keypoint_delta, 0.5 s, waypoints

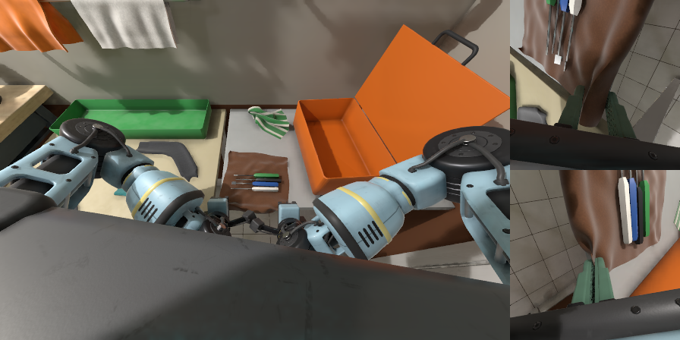R 85 517 182, 0 75 66, -2 -66 75, 3. L -95 520 197, -2 76 65, 2 65 -76, 30. Base. Head 9 57. Camera 1309, 0 84 54, 100 0 0

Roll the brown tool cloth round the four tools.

R500501500500497504500503497 L499493492501485517502513484 B500500500 E496500
